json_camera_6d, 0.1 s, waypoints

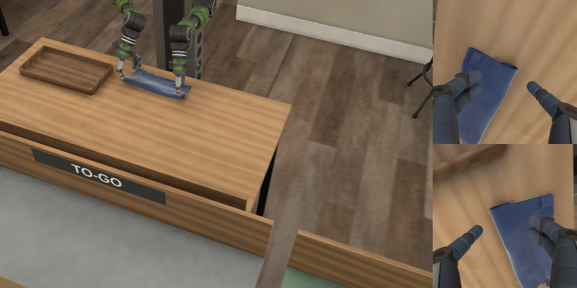R -390 -323 2041, -4 68 73, 56 -59 58, 70, tips 0 -44 145, 12 43 147, -12 43 147. L -160 -249 1984, -4 68 73, -4 73 -68, 70, tips 0 44 145, 12 -43 147, -12 -43 146. Base. Camera 1347, 4 -68 -73
{"right": {"position": [-0.390, -0.323, 2.041], "rotation": [-0.828, -0.431, 0.358, 0.559, -0.590, 0.582], "gripper": 0.070, "thumb": [0.000, -0.044, 0.145], "index": [0.012, 0.043, 0.147], "middle": [-0.012, 0.043, 0.147]}, "left": {"position": [-0.160, -0.249, 1.984], "rotation": [0.999, 0.055, 0.002, -0.038, 0.730, -0.682], "gripper": 0.070, "thumb": [0.000, 0.044, 0.145], "index": [0.012, -0.043, 0.147], "middle": [-0.012, -0.043, 0.146]}, "base": [0.000, 0.000, 0.000]}

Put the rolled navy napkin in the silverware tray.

{"right": {"position": [-0.392, -0.319, 2.045], "rotation": [-0.837, -0.423, 0.348, 0.546, -0.599, 0.586], "gripper": 0.071, "thumb": [0.000, -0.045, 0.146], "index": [0.012, 0.043, 0.147], "middle": [-0.012, 0.043, 0.147]}, "left": {"position": [-0.160, -0.246, 1.990], "rotation": [0.998, 0.055, 0.002, -0.039, 0.730, -0.683], "gripper": 0.070, "thumb": [0.000, 0.044, 0.145], "index": [0.012, -0.043, 0.147], "middle": [-0.012, -0.044, 0.146]}, "base": [0.000, 0.000, 0.000]}
